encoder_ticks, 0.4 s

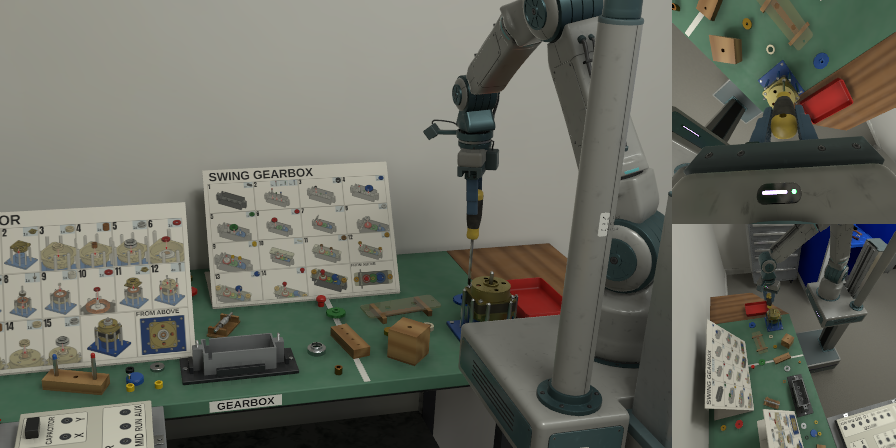R joints -38 20 -31 114 9 52 -56, 481 81 271, -4 -6 -100, 85 -52 0, 31. Torso joints 597. Base. Camera -1018 715 846, 91 -21 -36, -22 -97 2
1614,2278,1696,3340,2156,2639,1410,31,597,0,0,2048

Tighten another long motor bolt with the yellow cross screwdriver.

1718,2238,1834,3373,2074,2586,873,22,597,0,0,2048
